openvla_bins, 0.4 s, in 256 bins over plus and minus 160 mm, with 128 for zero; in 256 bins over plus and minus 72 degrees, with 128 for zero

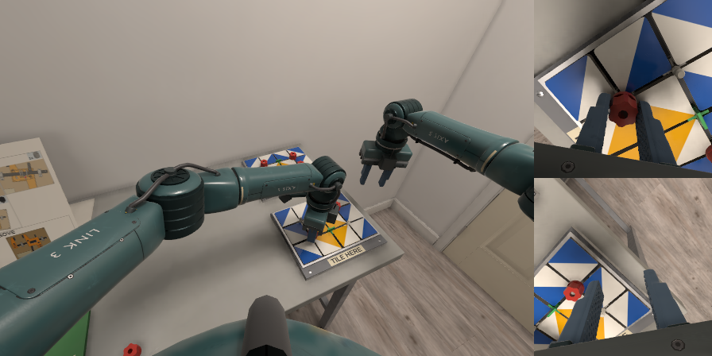R 304 8 661, -1 73 68, 99 10 -9, 42. L 124 147 616, 0 74 67, 37 -62 69, 27. Base. Head 0 42. Camera 572, 0 -74 -67

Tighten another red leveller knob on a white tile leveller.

128 128 128 128 128 128 98 128 128 128 128 157 154 0 128 128 128 128 128
